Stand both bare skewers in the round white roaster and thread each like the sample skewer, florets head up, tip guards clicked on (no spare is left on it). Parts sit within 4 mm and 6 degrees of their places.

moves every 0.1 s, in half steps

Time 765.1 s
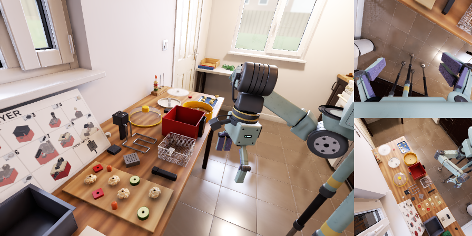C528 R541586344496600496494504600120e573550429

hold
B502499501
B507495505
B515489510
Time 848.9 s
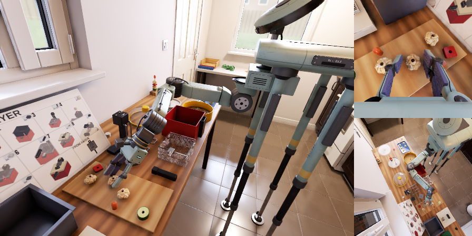C528 R449627363445574461442500581051e499576476

R500502500
hold
R500498500500500500487
hold
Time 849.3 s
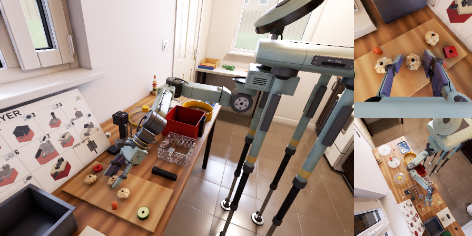C528 R449627363446574461442500581049e499577476

hold
hold
hold
hold
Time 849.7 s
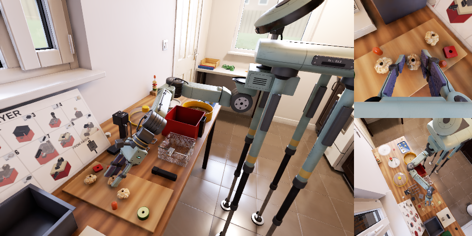C528 R449627363446574461442500581038e499577476

R502486501500502500500
R501470506500504500500
R503446515500510500500e505464507
R506424528500514500500e508450512
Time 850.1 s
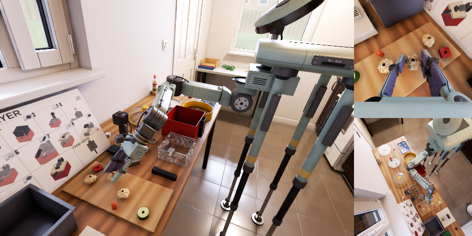C528 R449623364445574463444500583038e499573476

R511412547500518500500e513446529
R516416569500520500500e519448546
R520434593500520500500e526458567
R523450611501522498500e533464580
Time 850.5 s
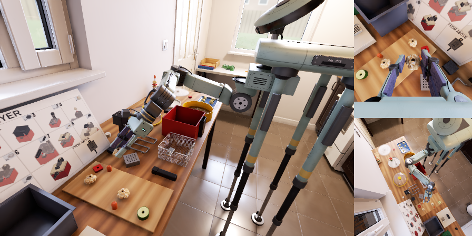C528 R452604376440574470455500589038e503562486

R526464624501522498500e539472591
R527476622501518498500e545482593
R526480627500518500500e553488597
R529480626500520500500e560488595
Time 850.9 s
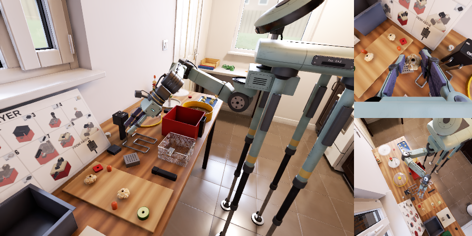C528 R458596406436574480471500596038e513557507

R530480628501520498500e566490590
R532482626501520498500e573494588
R532482629501520498500
R532480626501520498500
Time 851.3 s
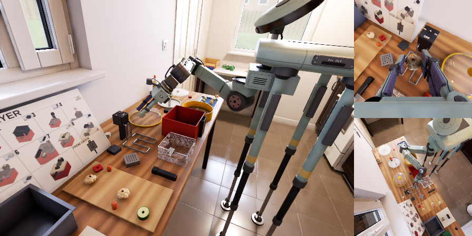C528 R465592433433574490485500599038e528556526

R533480627501520498500
R534482623501520498500e594508566
R536482624501520498500e600510561
R537480625500520500500e604520556
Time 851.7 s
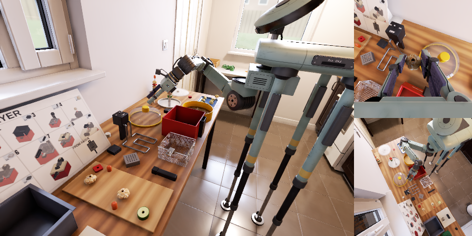C528 R472587461433574500500500600038e549559542

R539480624500520500500e604520546
R540482622501522498500
R540480625501522498500
R542480626500520500500
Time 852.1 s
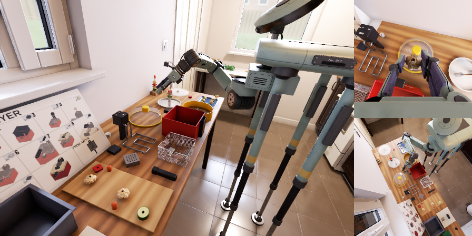C528 R480583487434574510515500599038e571564551

R541482624500520500500e603528516
R543484625500520500500e597526507
R541488624501520498500e591530505
R540496622501520498500e582532500
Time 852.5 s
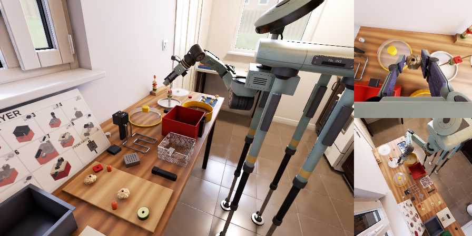C528 R488579511435574518527500596038e593571554

R540502620500518500500e573538495
R536508617500514500500e568542493
R533514612e564544490
R529520604
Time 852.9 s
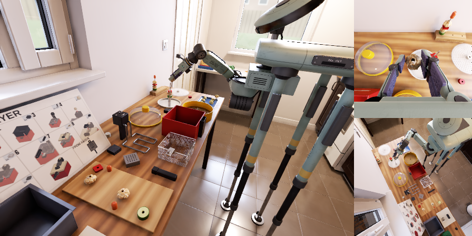C528 R497581540438574525538501593038e608581553

R524524594503502500500
R521524582
R515520558
R509514536
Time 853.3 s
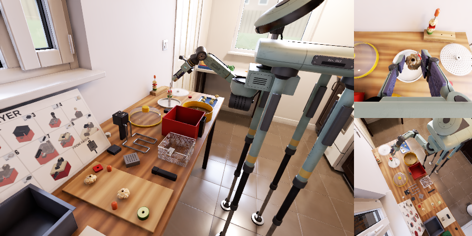C528 R501586558438574526538500592038e615589551

R504508521
R501504511
hold
R502500501
